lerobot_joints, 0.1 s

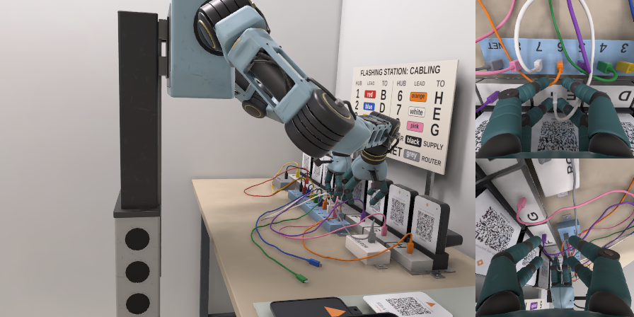R joints 33 39 -53 96 66 -63 -126, 474 -91 129, 13 49 -86, -97 26 0, 39, tips 19 -27 131, 19 28 131, -19 27 131, -19 -28 131. L joints 48 18 -69 69 51 -81 -43, 498 94 72, -1 0 -100, 0 100 0, 16, tips 19 17 131, 19 -16 130, -19 -8 131, -19 9 131. Torso joints 841. Base. Camera -68 -1040 407, 20 96 -18, 98 -20 3
{"right_j1.pos": 32.8, "right_j2.pos": 38.9, "right_j3.pos": -53.0, "right_j4.pos": 96.1, "right_j5.pos": 65.9, "right_j6.pos": -63.3, "right_j7.pos": -126.1, "right_grip.pos": 35, "right_thumb_x.pos": 18.6, "right_thumb_y.pos": -27.3, "right_thumb_z.pos": 131.1, "right_index_x.pos": 18.6, "right_index_y.pos": 28.0, "right_index_z.pos": 131.4, "right_middle_x.pos": -18.6, "right_middle_y.pos": 27.4, "right_middle_z.pos": 130.8, "right_ring_x.pos": -18.6, "right_ring_y.pos": -27.5, "right_ring_z.pos": 131.4, "left_j1.pos": 48.1, "left_j2.pos": 18.1, "left_j3.pos": -68.7, "left_j4.pos": 69.4, "left_j5.pos": 51.4, "left_j6.pos": -81.4, "left_j7.pos": -43.1, "left_grip.pos": 15, "left_thumb_x.pos": 18.7, "left_thumb_y.pos": 17.0, "left_thumb_z.pos": 130.6, "left_index_x.pos": 18.6, "left_index_y.pos": -15.6, "left_index_z.pos": 130.0, "left_middle_x.pos": -18.6, "left_middle_y.pos": -7.9, "left_middle_z.pos": 130.8, "left_ring_x.pos": -18.6, "left_ring_y.pos": 9.3, "left_ring_z.pos": 130.7, "t1.pos": 840.6, "forward.pos": 0.0, "left.pos": 0.0, "turn_left.pos": 0.0}

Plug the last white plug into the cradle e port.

{"right_j1.pos": 32.8, "right_j2.pos": 38.9, "right_j3.pos": -53.0, "right_j4.pos": 96.2, "right_j5.pos": 66.0, "right_j6.pos": -63.2, "right_j7.pos": -126.1, "right_grip.pos": 35, "right_thumb_x.pos": 18.6, "right_thumb_y.pos": -26.8, "right_thumb_z.pos": 131.0, "right_index_x.pos": 18.6, "right_index_y.pos": 28.1, "right_index_z.pos": 131.4, "right_middle_x.pos": -18.6, "right_middle_y.pos": 27.1, "right_middle_z.pos": 131.1, "right_ring_x.pos": -18.6, "right_ring_y.pos": -27.4, "right_ring_z.pos": 131.5, "left_j1.pos": 48.6, "left_j2.pos": 16.5, "left_j3.pos": -68.4, "left_j4.pos": 66.3, "left_j5.pos": 52.0, "left_j6.pos": -80.5, "left_j7.pos": -44.4, "left_grip.pos": 15, "left_thumb_x.pos": 18.8, "left_thumb_y.pos": 17.0, "left_thumb_z.pos": 130.6, "left_index_x.pos": 18.6, "left_index_y.pos": -15.9, "left_index_z.pos": 130.3, "left_middle_x.pos": -18.6, "left_middle_y.pos": 30.7, "left_middle_z.pos": 99.9, "left_ring_x.pos": -18.6, "left_ring_y.pos": -29.5, "left_ring_z.pos": 100.7, "t1.pos": 840.6, "forward.pos": -0.1, "left.pos": 0.0, "turn_left.pos": 0.0}
